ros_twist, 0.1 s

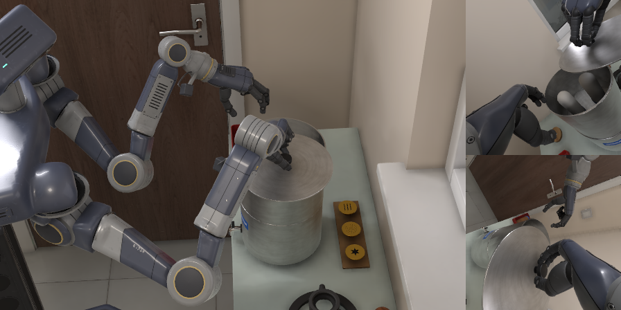R 570 -169 402, 48 -4 -88, 6 100 -1, 23, tips 15 27 124, 24 64 125, 6 66 125, -10 43 56, -22 41 51. L 559 55 372, 27 -5 -96, -89 37 -26, 59, tips 15 -10 124, 24 -83 125, 6 -84 125, -10 -40 66, -22 -39 60. Base. Camera 161 -1295 1569, 18 70 -69, 95 -30 -5

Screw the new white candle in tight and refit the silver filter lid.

right_twist: {linear: {x: 0.060, y: 0.204, z: 0.001}, angular: {x: -0.01, y: 0.03, z: 0.07}}
right_gripper: {position: 0.009}
right_thumb: {thumb_x: 0.000, thumb_y: 0.000, thumb_z: 0.000}
right_index: {index_x: 0.000, index_y: 0.000, index_z: 0.000}
right_middle: {middle_x: 0.000, middle_y: 0.000, middle_z: 0.000}
right_ring: {ring_x: 0.000, ring_y: 0.000, ring_z: 0.000}
right_little: {little_x: 0.000, little_y: 0.000, little_z: 0.000}
left_twist: {linear: {x: -0.057, y: 0.202, z: 0.006}, angular: {x: -0.09, y: -0.34, z: 0.06}}
left_gripper: {position: 0.059}
left_thumb: {thumb_x: 0.000, thumb_y: 0.000, thumb_z: 0.000}
left_index: {index_x: 0.000, index_y: 0.000, index_z: 0.000}
left_middle: {middle_x: 0.000, middle_y: 0.000, middle_z: 0.000}
left_ring: {ring_x: 0.000, ring_y: 0.000, ring_z: 0.000}
left_little: {little_x: 0.000, little_y: 0.000, little_z: 0.000}
cmd_vel: {linear: {x: 0.000, y: 0.000}, angular: {z: 0.00}}
